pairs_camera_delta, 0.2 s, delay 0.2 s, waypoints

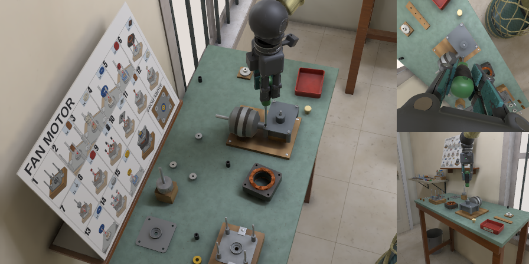R 174 -113 1348, 9 59 81, 27 76 -59, 31. Camera 1278, -9 -59 -80

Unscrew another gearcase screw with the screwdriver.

position x=-1 y=-1 z=+3 rotation rx=-4.6 ry=-27.8 rz=-38.1 grip=-11
